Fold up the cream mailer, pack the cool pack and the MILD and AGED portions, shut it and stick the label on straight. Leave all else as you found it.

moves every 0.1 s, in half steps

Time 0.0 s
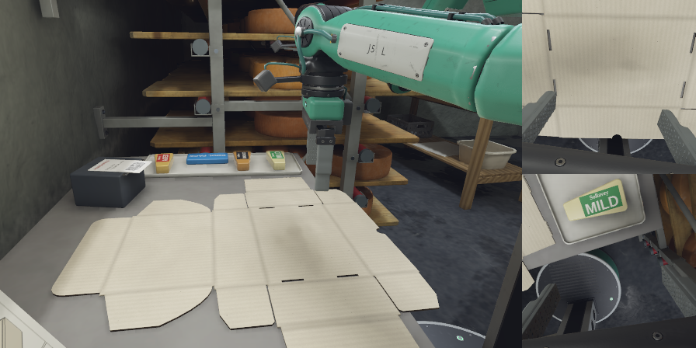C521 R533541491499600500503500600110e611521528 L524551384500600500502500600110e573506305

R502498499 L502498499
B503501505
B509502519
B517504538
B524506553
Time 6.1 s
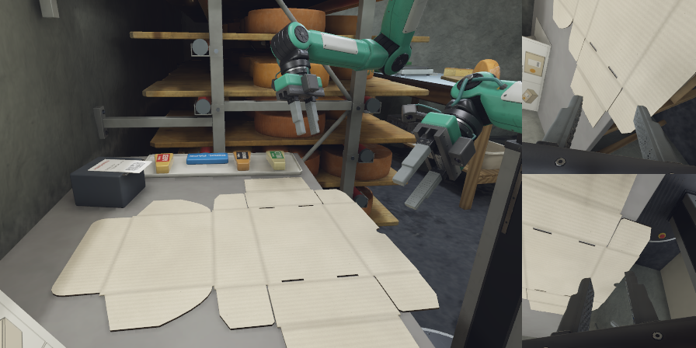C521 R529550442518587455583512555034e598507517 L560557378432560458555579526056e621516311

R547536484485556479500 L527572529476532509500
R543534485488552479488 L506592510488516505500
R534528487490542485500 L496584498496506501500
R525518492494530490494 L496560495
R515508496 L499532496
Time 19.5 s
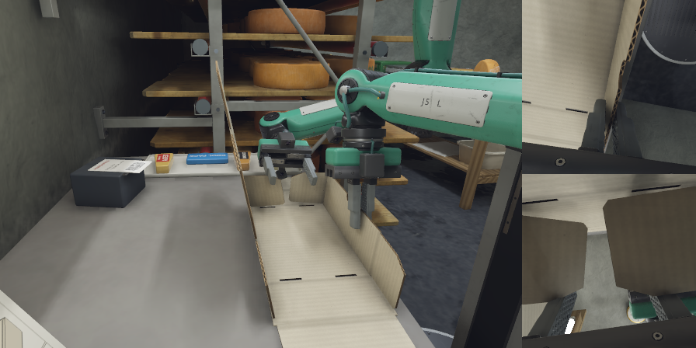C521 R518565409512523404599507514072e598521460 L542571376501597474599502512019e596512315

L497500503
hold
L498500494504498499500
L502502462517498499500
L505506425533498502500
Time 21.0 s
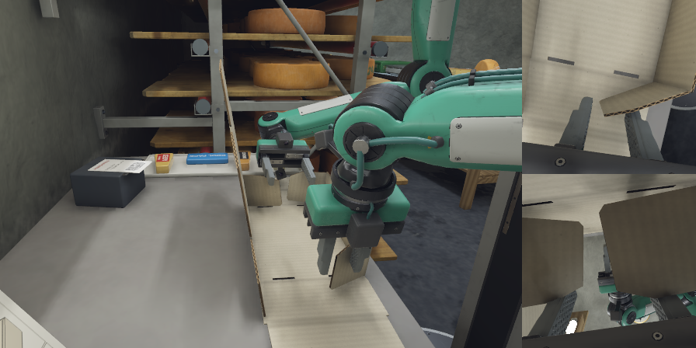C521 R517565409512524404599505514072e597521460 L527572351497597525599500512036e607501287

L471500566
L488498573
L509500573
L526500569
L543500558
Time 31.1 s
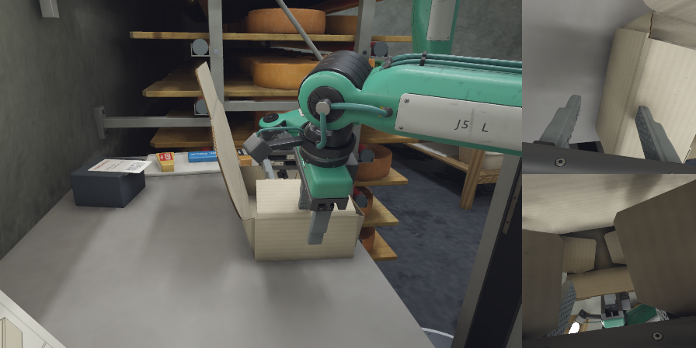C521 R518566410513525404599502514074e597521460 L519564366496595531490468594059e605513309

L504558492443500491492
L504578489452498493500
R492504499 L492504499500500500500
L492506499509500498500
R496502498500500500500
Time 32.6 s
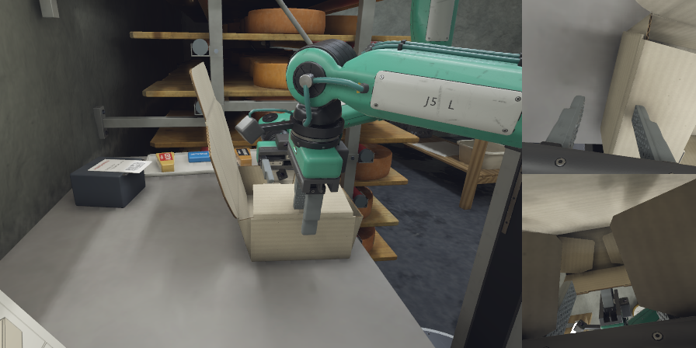C521 R517566410513525404599501513074e598522460 L517562366497599515490484598051e600513312

R500492513500504500500 L507510499499500498460
R497482528500508500503 L507512499499500498460
R494472552500510500500 L507512499497502497461
R491470570500508500514
R490478566 L506518492496500498500
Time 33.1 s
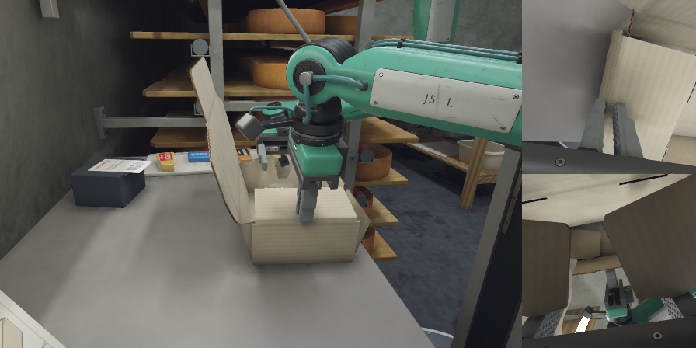C521 R516560422506525403600500506091e601521464 L517561367497599516490484598010e600512312

R490486545500500500505
R495492522
hold
hold
hold
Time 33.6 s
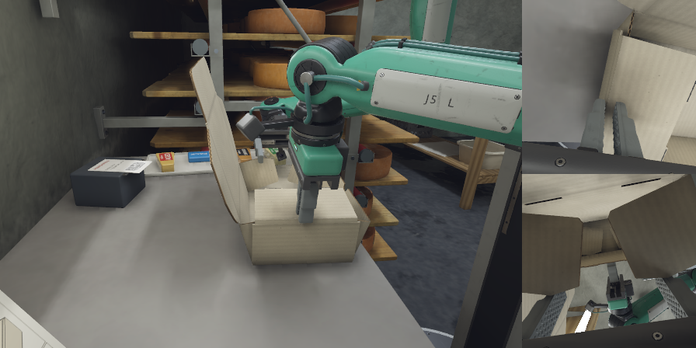C521 R515559426507525403600500507096e600521468 L517561367496599516490484598010e600513312

R502500499
hold
R502502499
hold
R502500499
hold
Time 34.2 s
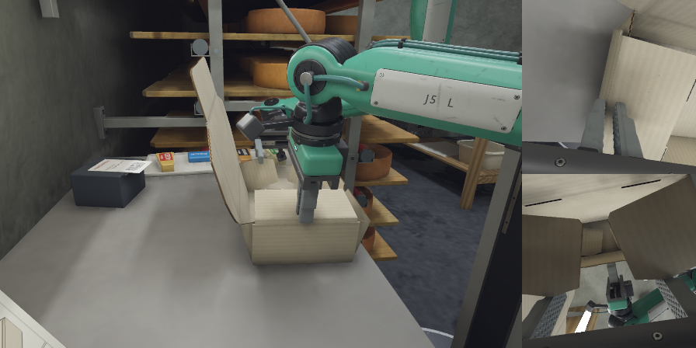C521 R515559426507525403600500507096e600521468 L517562367496599516490484598010e600513312

hold
R504510489500502500500
R505522481
R506524482
R501520489500500500490
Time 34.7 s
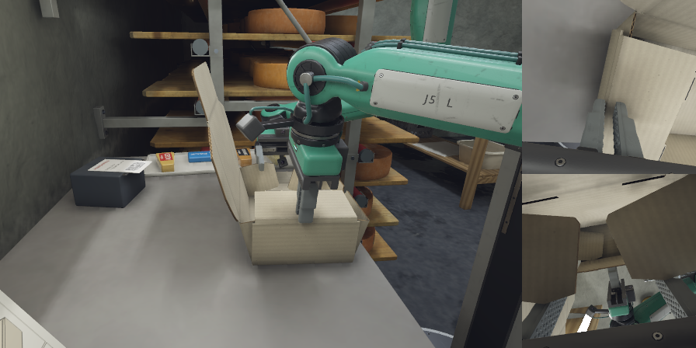C521 R515563424506524403600500506094e600522466 L517562367496599516490484598010e600513312

R504522492501500502500
R504524492501500504486
R506528492
R506528492501500502489
R509526495
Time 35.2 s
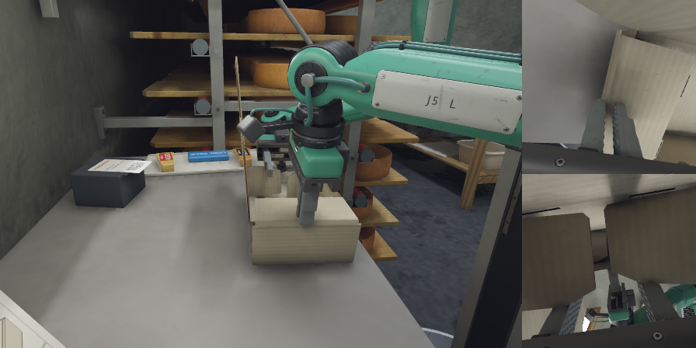C521 R515565421506525403600502506058e599521465 L517562366496599515490485598009e600512312

R506520498
hold
hold
R507518502 L510512499496506495540
R508518501500500500507 L513514500497510497540
L512518508520508499531
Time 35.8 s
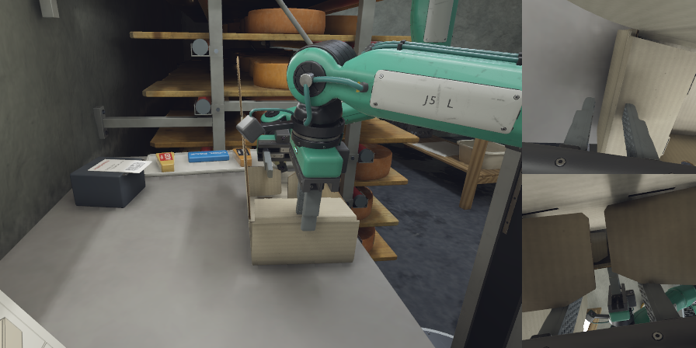C521 R515565421505525403600502506062e599522465 L518563365497599513493486599041e600512311

L510520518541504499525
R511518504 L506518526545502501500
L502514530535500502504
L500510531516500500500
R509518505500498500500 L500510531496500498493
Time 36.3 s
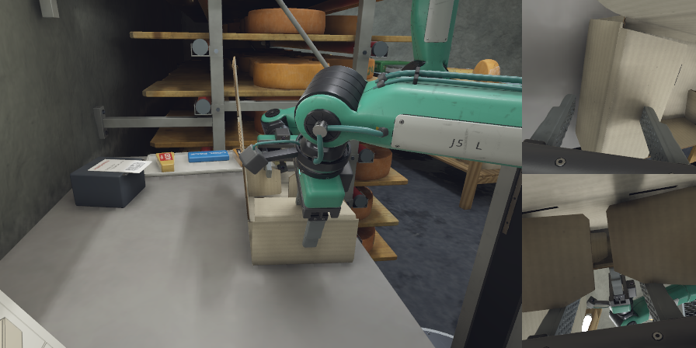C521 R515565421505525403600502506063e599522465 L519566371497591542494458591070e606514312

L501514520473500496500
L502520509456502497495
L500524500448502497500
L500528497451500497493
L499534493462500498500
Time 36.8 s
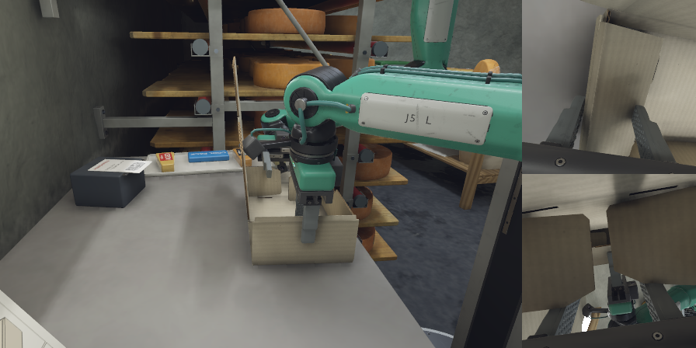C521 R515565421505524403600502506063e599522465 L519571373499600508494492600051e597514319

L501542492477500501493
L501542489489500515500
L503538487493500529492
L504520486496500539500e554504468
L504502486498500541487
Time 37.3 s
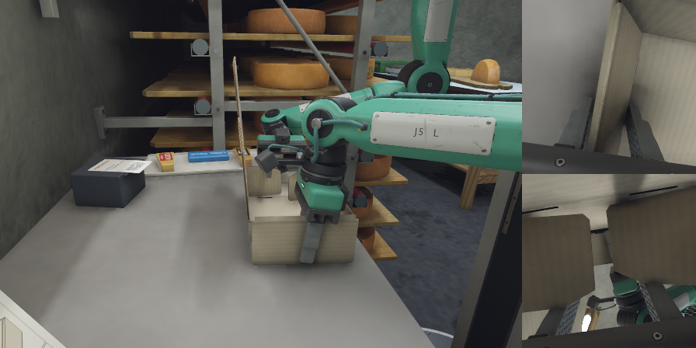C521 R515565421505524403600502506063e599521465 L519581371482598496494503600037e603515318

L503490485498500535500
L499486483497500528474
L498486488
L500488500
L500492503499502506500
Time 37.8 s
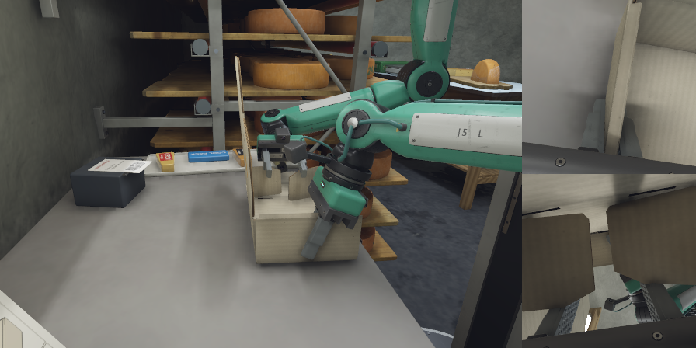C521 R515565421506525403600501506063e599521465 L519578368464593495492503600009e610515313

L498500501499502506497
L498514501
L498528501
R509518505 L500540503
L501554502496500501508
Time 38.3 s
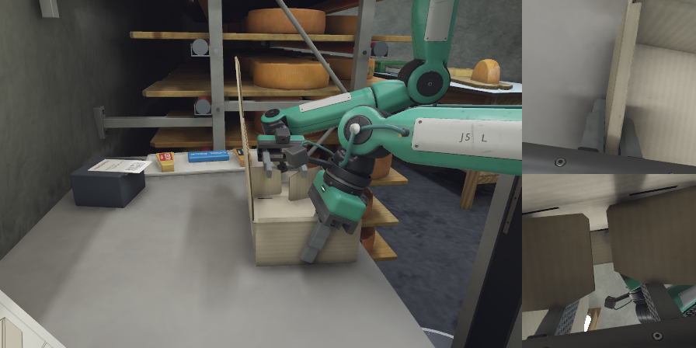C521 R515565421506525403600502506064e598521465 L519580368462593496493501600009e611515314

L501556502
hold
hold
L498544501
hold
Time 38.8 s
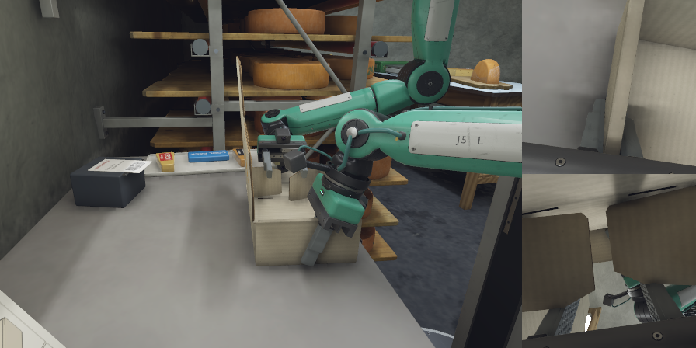C521 R515565421505524403600501506063e598521465 L519582368465594496493501600009e610515314

L498542501
R509518498 L498532501
R509516490 L498520501495500507490
R509502495 L497508503
R505486512504500502500 L497498503
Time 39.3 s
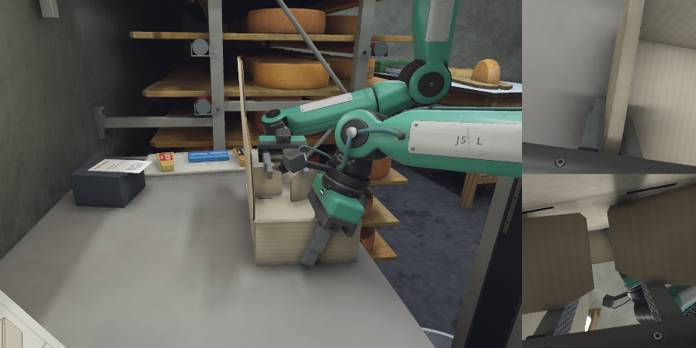C521 R516565419506525403600501506065e599521464 L519582368465594496493502600009e610516314

R499470545511498504500 L497494503
R494464578518496506496 L502496499497500505500
R493476589520490517500 L505500496e499494496
R493492582517480530492 L504502492e498494494
R493500566514468545500 L504502486497498500500e501496492
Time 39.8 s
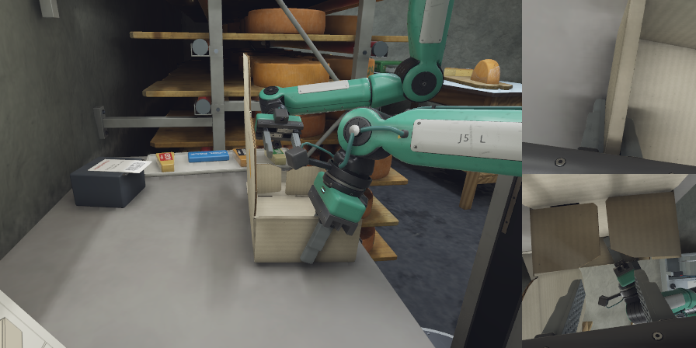C521 R514559437509540409598511515053e600521476 L519581368463593496493502600009e611515313

R494504555512460555490 L506502479
R496506548510458559500 L505500478497498503500
R496506548509458560490 L508500478497498503500
R496506548509458560500e486488546 L508500478
R494506549510456562490 L508500478
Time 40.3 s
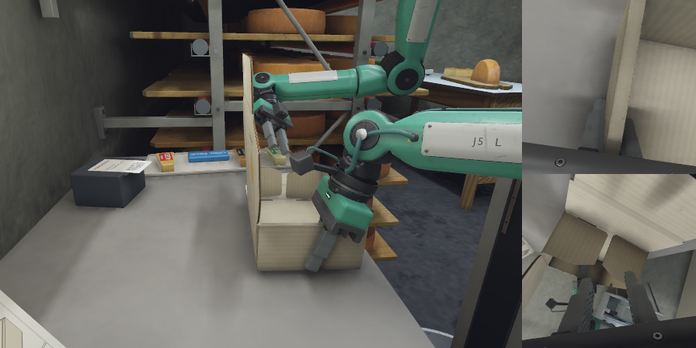C521 R512561450517556419568553551033e595518491 L520581363463593495491501600009e613514309

R493506548510456559500 L506500479496498501500
R493506548510458559491 L506502479
R490504547509458560500 L506502479498498501500
R490504545509460558493 L506502479497498503500
R493502535507468546500 L506500482
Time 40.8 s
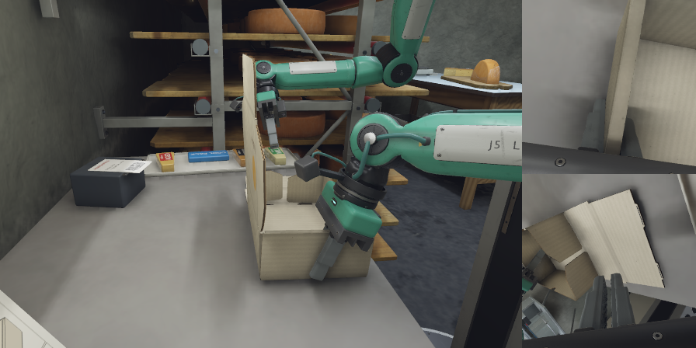C521 R510562463511572432509568573005e596513504 L521581358463593495489501599009e615513306

R496502524504478530495 L504500486496498501500
R499502511503488516500
hold
hold
hold
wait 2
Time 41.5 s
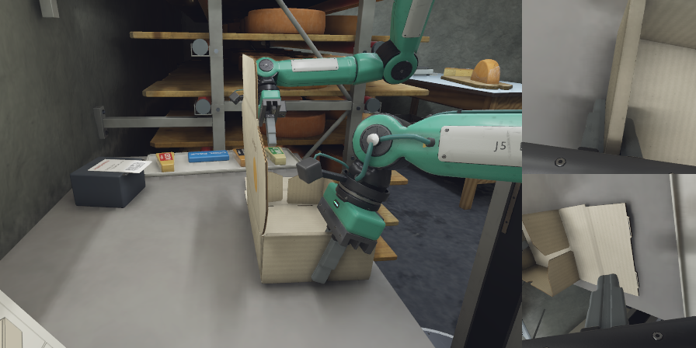C521 R509562466507575435491566575000e597512507 L521581357463593494489502599009e616513306

hold
R504496499
hold
R502498499
hold
hold
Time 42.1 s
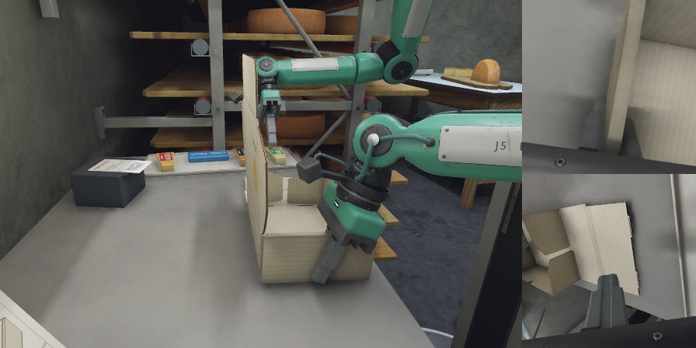C521 R509562466507575435491566575000e597512507 L521581357463593494489501599009e616513306

R503510500 L502500496504500502500
R503524500 L502500496510500502500
R503542500 L502500499514500504500
R503552503 L502500499517500504500
R503548503500502500500 L502500499517500504500
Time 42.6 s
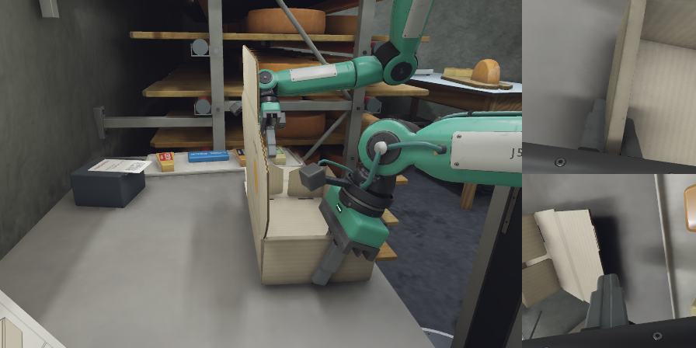C521 R509572467508575434491566575000e596513506 L522581356462593504489491599009e618512303

R503536497 L502500499515500506500
R507524474
R509518448
R509512433e505516459 L501504502493500501500
R509506435 L501508502483500498500
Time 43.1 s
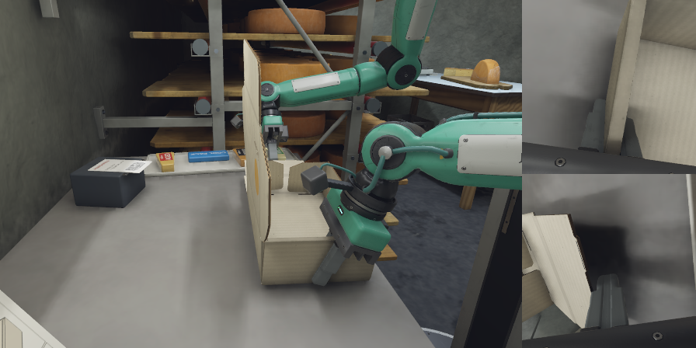C521 R510578456507575434492566575000e596515500 L522581356462593504488490599009e619512302

R508502457 L501512502477500498500
R505498475 L499512508481502503500
R505486475494500499500 L499510508490502506500
R505472462489500499500
R507476450486500499500
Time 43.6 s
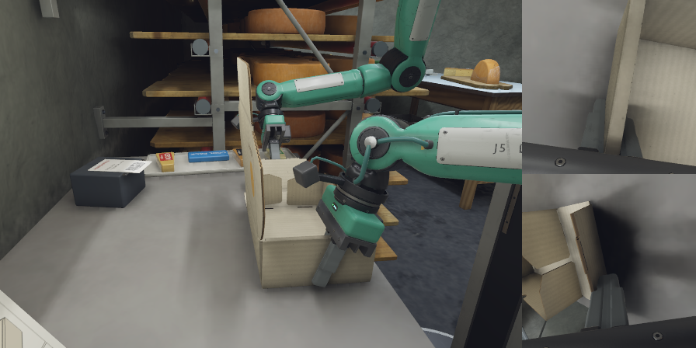C521 R511575450507573432492569572000e597516496 L522582355466594495489501599009e615513306

R509486445486500499520
R509494451486500499500
R506492466489500499540
R504488476494500499526
R503486479497500500531
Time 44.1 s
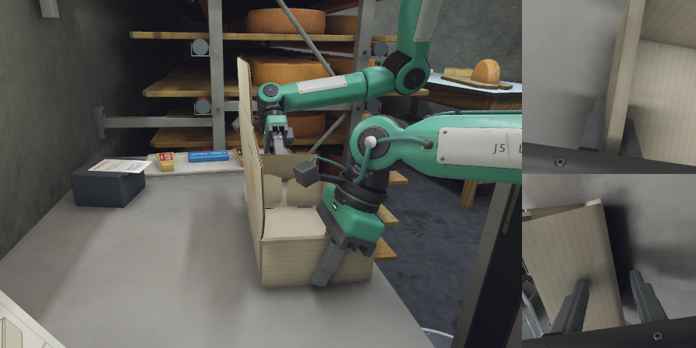C521 R512572439508566425493575565055e598518491 L521581355465594495489501599009e615513306

R504486468487500497500
R507486455476500496517
R507482450475500498500
R509478448483500498492
R508476454497500500500
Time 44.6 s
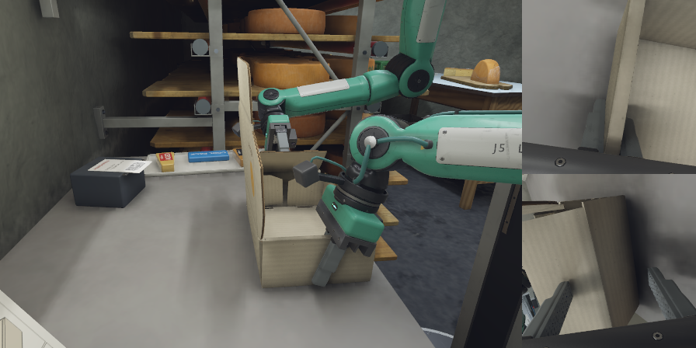C521 R514568428509553416494585553082e599519485 L521581356466594495489501599009e615513306

R506478461506500501500
R503486479507500502500
R502494493503500500500
hold
R501500502500500500496
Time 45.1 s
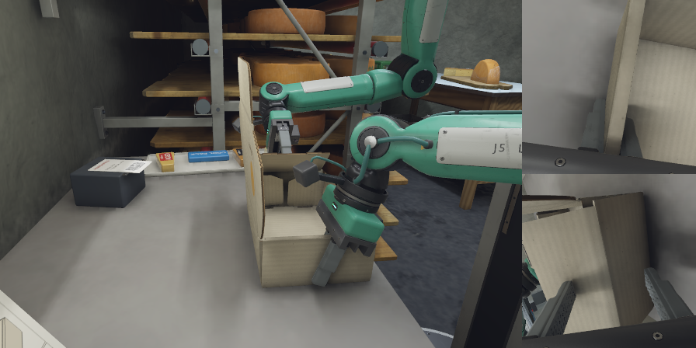C521 R514565423509556418494583556075e600519483 L521581356465594495489501599009e615513306

hold
hold
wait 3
R503494485506500501500
R503490469511498501496
R502488462515498503500e498504478
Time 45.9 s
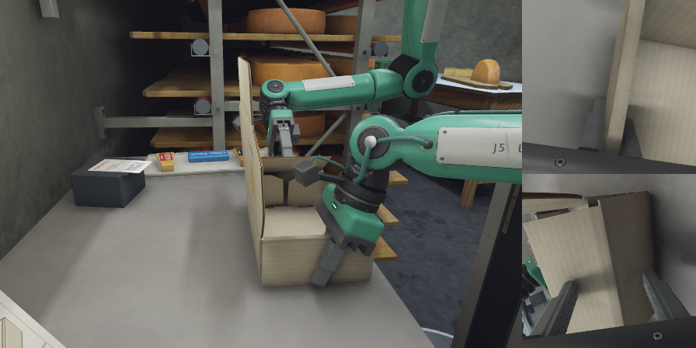C521 R514565421509558419494581558071e599520482 L521581356465594495489501599009e615513306

R503492466520500502500
R504500473532500504500
R504508483548500507500
R504512492553500508500
R502514496556500508497
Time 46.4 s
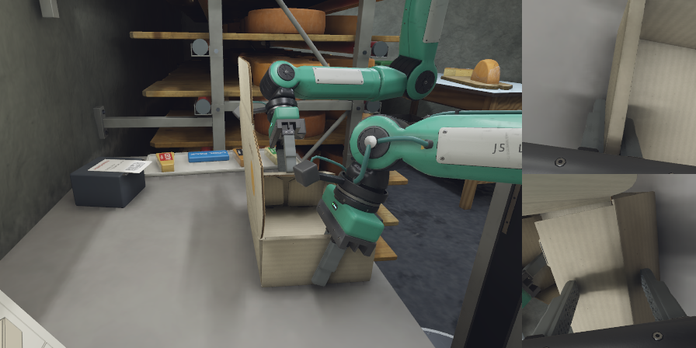C521 R515565414506582444490557582067e597520479 L521581356465594495489501599009e615513306

R502518499558500507500
R500520500559500508492
R500526503556500508500
R499530506550500507493
R499536508535500505500
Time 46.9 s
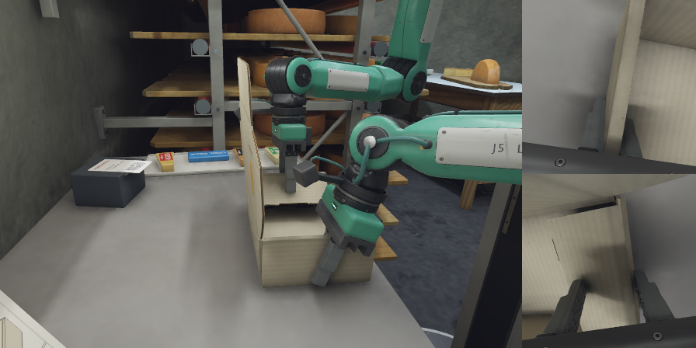C521 R515571414501600491489509599051e589521474 L521582356466594495489501599009e615513306

R501542510522500505493
R502544514508500516500
R502540514499500530492
R500522518494500539500
R501504517493500542486
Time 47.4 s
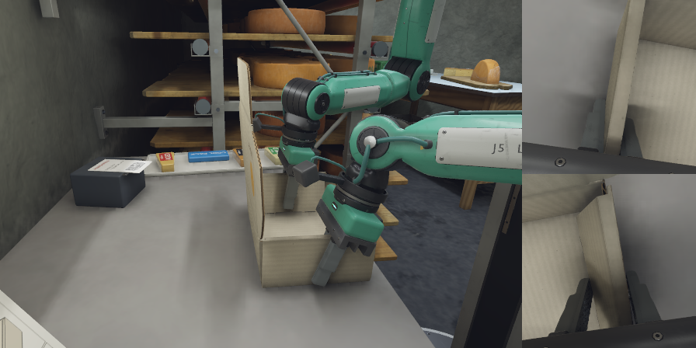C521 R514580416482598499489499599037e594521477 L521581356465594495489501599009e615513306

R500492516495500535500
R498488517496498527471
R496486511498498517500
R500488503
R502492493
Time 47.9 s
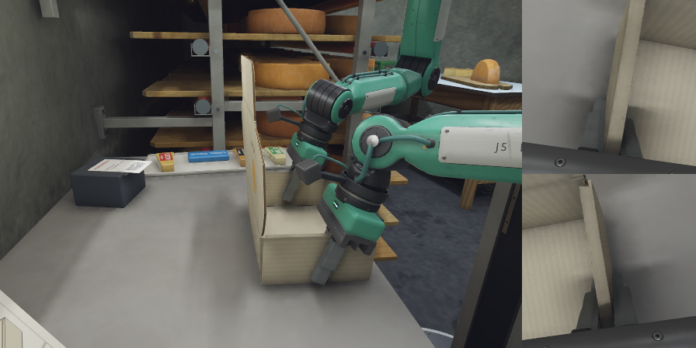C521 R514578419463593497489499599009e602519484 L521581356464593495489501599009e616513306

R502498493498500501497
R502512493498500501500
R502526493
R503542495498498501508
R505556496
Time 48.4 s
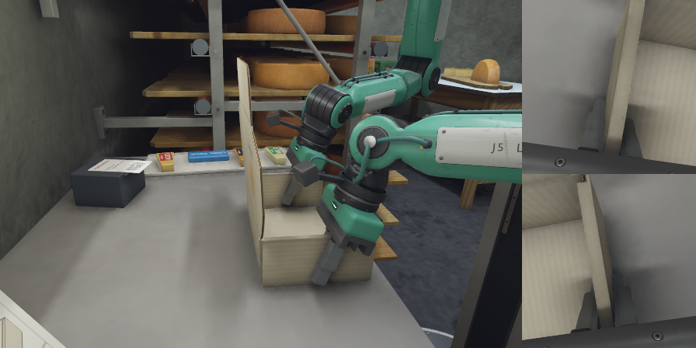C521 R514581419462593496489499599010e602519483 L522582356466594495489501599009e615513306

R505540496500500500500
hold
hold
hold
R502512496 L498502501
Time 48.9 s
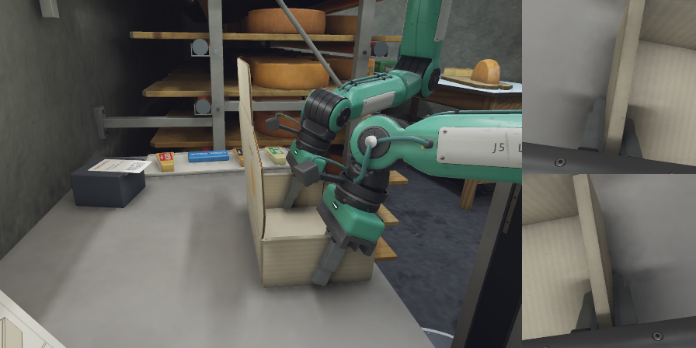C521 R514582419465593497489499599010e601519482 L522582356465594495489501599009e615513306

R499492496499500506490 L498496501
R489488493499498506500 L492496499495498507500e499498498
R477490488498496504500 L485496497497496505500
R460494484498492501500 L474498493497494503500
R445494481500490500500 L464500491496492501500
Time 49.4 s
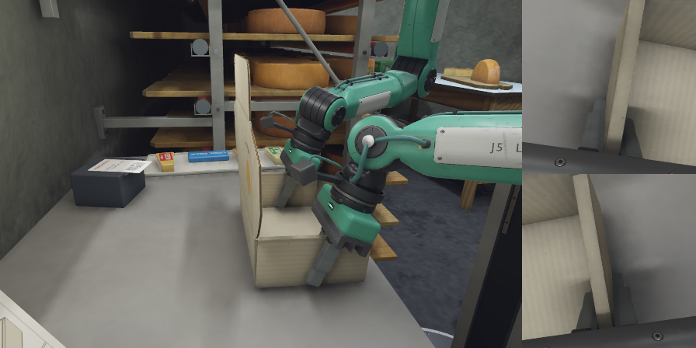C521 R509581417462593496486499599009e598520481 L518581355463592494486501599009e614513306

R438496479500490500500 L458500491497490500500
R437496477499490498500 L457500489496490498500
R437496477497490500500 L457500489496490501500
R440496477498490501500 L460500489496490501500
R453496482498492501500 L470500492496492501500
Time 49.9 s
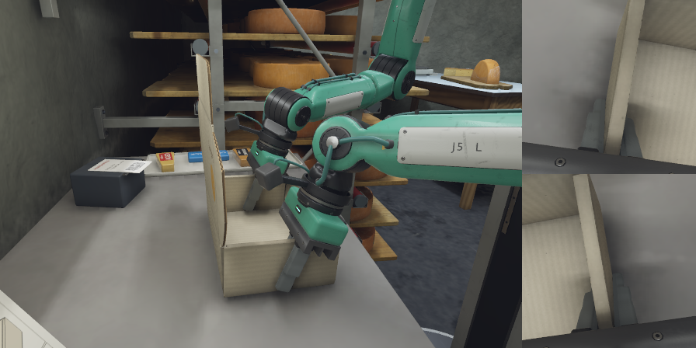C521 R492581413463593493477499597009e583520477 L507581351463593490477501597009e606513310

R467494486499494498519 L479500497497494500519
R482494491 L489500499
R495496497498498501500
hold
R503494500 L500498500
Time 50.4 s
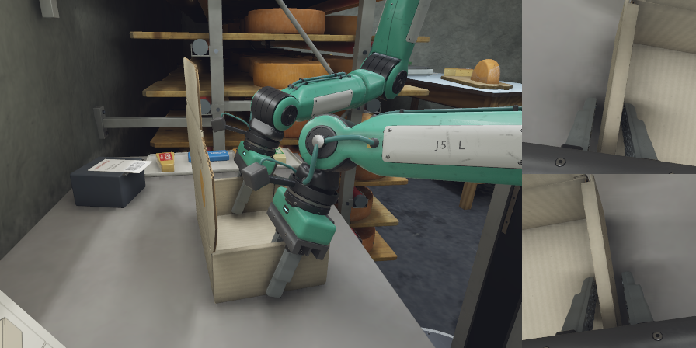C521 R488581411464593491474499597028e579519476 L504581351464593489475502597028e604513312

R502474499 L503484500
R501450502 L503464500498498501500
R502416506498502501500 L504436499e496492483
R506396516498504504500 L503416497
R513412547495512509500 L503410487500504503500
